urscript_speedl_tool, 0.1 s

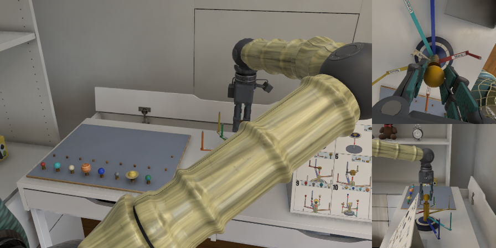R 178 486 938, 0 100 0, -21 0 -98, 36. Camera 669, 0 46 89, 100 0 0

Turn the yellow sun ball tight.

speedl(in_tool([-0.002, 0.000, 0.000, 0.00, 0.01, 1.97]), a=5)
rq_move(254)
